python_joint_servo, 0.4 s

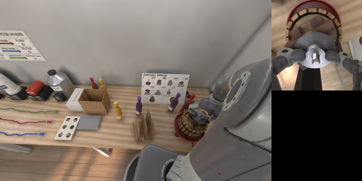R joints -64 8 -85 129 -9 59 60, 415 -119 249, -1 -4 -100, -18 -98 4, 35, tips 0 -32 157, 30 95 176, 0 26 161, -30 95 176. Torso joints 755. Base. Camera 13 181 840, 61 21 -76, 32 -95 0
arm.servo_j([-1.125, 0.140, -1.479, 2.247, -0.152, 1.028, 1.044])
arm.gripper.move(0.035)
arm.move_thumb(0.000, -0.032, 0.157)
arm.move_index(0.030, 0.095, 0.176)
arm.move_middle(0.000, 0.026, 0.161)
arm.move_ring(-0.030, 0.095, 0.176)
torso.move(0.755)
base.move(0.000, 0.000, 0.000)

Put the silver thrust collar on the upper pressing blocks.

arm.servo_j([-1.121, 0.142, -1.475, 2.247, -0.149, 1.027, 1.042])
arm.gripper.move(0.052)
arm.move_thumb(0.000, -0.040, 0.161)
arm.move_index(0.030, 0.116, 0.163)
arm.move_middle(0.000, 0.036, 0.161)
arm.move_ring(-0.030, 0.116, 0.163)
